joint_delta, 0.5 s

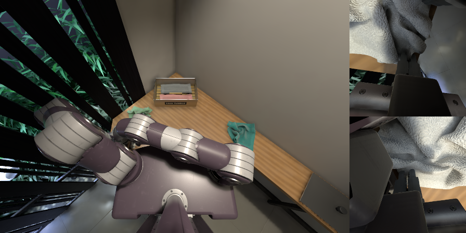R joints -71 85 -10 71 0 33 -11, 225 286 819, 0 1 -100, 99 -14 0, 7. L joints 52 21 81 74 2 3 -142, 220 396 816, 1 0 -100, -100 -5 -1, 5. Torso joints 805. Base. Head 0 63. Camera 4 3 1661, 45 0 -89, 0 -100 0

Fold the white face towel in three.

R511414516599500471473501 L488411480575490534517495 B500500500
